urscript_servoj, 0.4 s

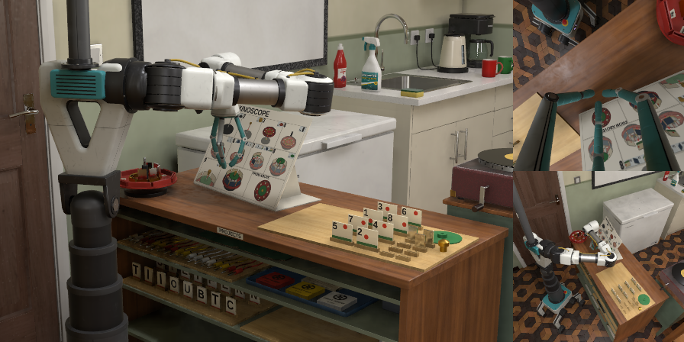R joints 79 61 -76 132 87 -96 71, 456 -229 960, 1 1 -100, 100 -2 1, 18, tips 0 -16 200, 13 8 199, -13 8 199. Torso joints 364. Base. Camera -1827 -902 1543, 94 24 -25, 24 -97 0
servoj([1.3855, 1.0717, -1.3248, 2.3112, 1.5224, -1.6765, 1.2468])
rq_move(229)
set_thumb([0.000, -0.016, 0.200])
set_index([0.013, 0.008, 0.199])
set_middle([-0.013, 0.008, 0.199])
set_torso([0.364])
set_base([0.000, 0.000, 0.0000])

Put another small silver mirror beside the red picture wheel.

servoj([1.3198, 1.4252, -1.2859, 2.3497, 1.5447, -1.6086, 1.0347])
set_base([0.000, 0.000, 0.0001])
